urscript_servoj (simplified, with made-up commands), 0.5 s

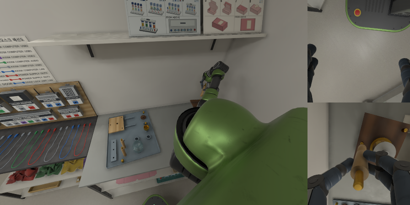R joints 78 63 55 31 -85 130, 294 -936 1116, 2 -13 -99, -92 39 -7, 12, tips 0 -14 145, 12 15 146, -12 14 146. L joints 0 -55 130 0 -108 0, 73 219 742, 13 0 -99, -99 0 -13, 126, tips 0 75 145, 12 -74 147, -12 -74 147. Torso joints 601. Base. Head -47 41. Camera 88 -65 1616, 52 -55 -65, -73 -68 0
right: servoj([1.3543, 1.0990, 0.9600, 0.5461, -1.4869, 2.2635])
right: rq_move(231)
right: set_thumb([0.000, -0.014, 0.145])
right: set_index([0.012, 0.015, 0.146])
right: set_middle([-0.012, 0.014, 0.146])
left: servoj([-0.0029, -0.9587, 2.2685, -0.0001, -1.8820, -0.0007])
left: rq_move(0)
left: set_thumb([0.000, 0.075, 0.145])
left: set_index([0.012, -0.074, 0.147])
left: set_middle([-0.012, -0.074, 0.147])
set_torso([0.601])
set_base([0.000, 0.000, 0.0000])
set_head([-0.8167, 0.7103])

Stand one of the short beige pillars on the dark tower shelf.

right: servoj([1.3573, 1.0683, 0.9208, 0.5459, -1.4190, 2.2248])
right: rq_move(254)
right: set_thumb([0.000, -0.006, 0.142])
right: set_index([0.012, 0.006, 0.143])
right: set_middle([-0.012, 0.007, 0.143])
set_base([0.000, 0.000, 0.0004])
